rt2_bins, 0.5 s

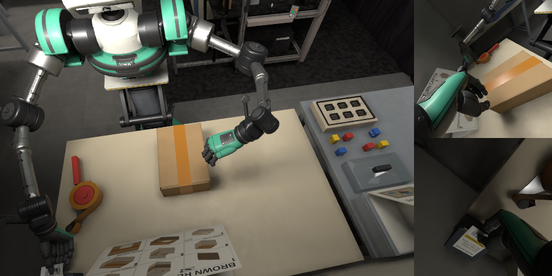R 748 -284 880, 94 0 -34, -34 -1 -94, 0, tips 16 43 124, 22 53 125, 4 53 125, -12 49 122, -27 50 110. L 505 271 1020, -1 -13 -99, -6 99 -13, 12, tips 15 -33 124, 21 -61 125, 4 -61 126, -12 -61 122, -28 -63 109. Base. Camera 846 185 1711, -50 9 -86, 17 99 0

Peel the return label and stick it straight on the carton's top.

0 129 128 137 128 128 128 255 128 128 128 128 128 128 128 128 128 128 128 128 128 128 128 128 128 128 128 128 128 221 128 128 128 128 128 128 128 128 128 128 128 128 128 128 128 128 128 128
